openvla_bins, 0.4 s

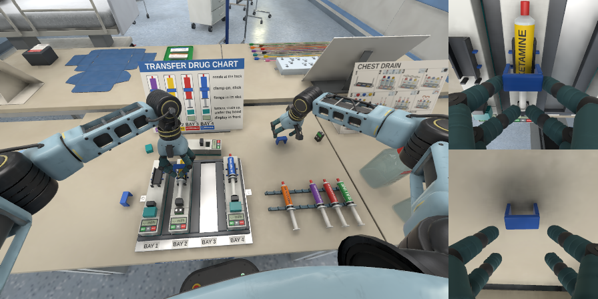R 251 -79 755, -5 34 94, -99 12 -10, 53, tips 18 -35 130, 19 35 131, -19 34 131, -19 -35 131. L -148 68 566, 1 80 60, 100 -4 4, 37, tips 19 26 131, 19 -27 131, -19 -10 127, -19 11 128. Base. Camera 610, 0 -61 -79

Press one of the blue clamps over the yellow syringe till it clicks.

128 134 135 128 128 128 122 128 128 128 128 128 128 128 128 128 128 128 128 129 131 130 150 127 127 50 128 128 128 128 128 128 128 128 128 128 128 128 128 128 128
